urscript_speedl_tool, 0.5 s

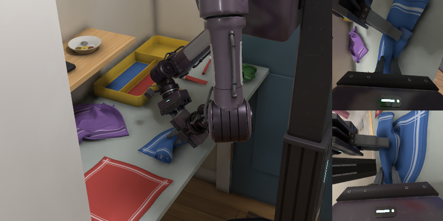R 29 964 1334, 33 68 -66, -65 67 36, 21. L -9 956 1274, -53 72 45, 64 68 -34, 18. Base. Camera 995, -2 55 83, 100 3 0

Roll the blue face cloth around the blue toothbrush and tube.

speedl(in_tool([0.000, 0.000, 0.000, 0.00, 0.00, 0.00]), a=5) # right
rq_move(214) # right
speedl(in_tool([-0.001, -0.001, 0.000, 0.01, -0.01, 0.00]), a=5) # left
rq_move(145) # left
set_base([0.000, 0.000, 0.000])
